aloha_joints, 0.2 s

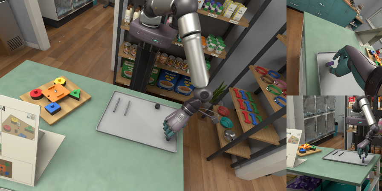R joints -36 73 14 59 115 -53 -70, 605 371 54, 0 0 -100, 89 -46 0, 16, tips 15 25 124, 15 69 125, 6 43 75, -10 40 66, -21 39 59. Torso joints 830. Base. Camera 997 253 633, -69 -11 -72, -36 91 21
[-0.630, 1.268, 0.241, 1.037, 2.006, -0.919, -1.222, 0.17, 0.015, 0.025, 0.124, 0.015, 0.069, 0.125, 0.006, 0.043, 0.075, -0.010, 0.040, 0.066, -0.021, 0.039, 0.059, 0.830, 0.000, 0.000, 0.000]

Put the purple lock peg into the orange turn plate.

[-0.633, 1.285, 0.239, 1.025, 2.001, -0.914, -1.216, 0.16, 0.015, 0.025, 0.123, 0.015, 0.069, 0.125, 0.006, 0.043, 0.075, -0.010, 0.040, 0.067, -0.021, 0.039, 0.059, 0.830, 0.000, 0.000, 0.000]
